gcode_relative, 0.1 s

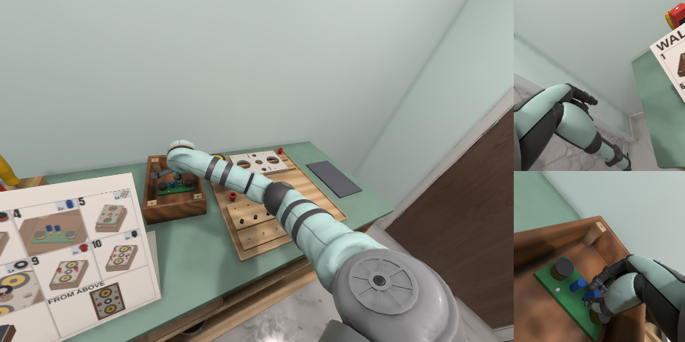R 691 -236 48, 2 -1 -100, 96 -27 2, 7, tips 13 27 105, 20 47 105, 5 46 106. L 480 453 317, 13 3 -99, -97 -20 -14, 61, tips 13 11 103, 13 -89 104, 5 -37 63. Base. Head -43 29. Camera 184 -61 528, 51 -60 -62, -66 -73 16

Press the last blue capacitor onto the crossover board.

T1 G91 G1 X0.0 Y0.0 Z0.0 A0.0 B0.0 C0.0 S0.0
